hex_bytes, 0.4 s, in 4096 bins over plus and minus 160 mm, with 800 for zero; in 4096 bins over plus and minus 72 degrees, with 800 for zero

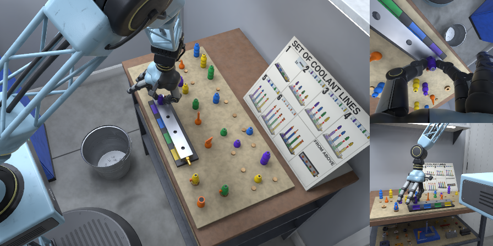R -87 879 700, -13 99 5, -90 -14 42, 15, tips 0 -20 174, 30 111 168, 0 18 177, -30 110 168. Base. Camera 957, 0 83 56, 100 0 0

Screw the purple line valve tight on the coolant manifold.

8167FE7F77FD74FCCAFEF80080080080079483B80080080080078A843800800800
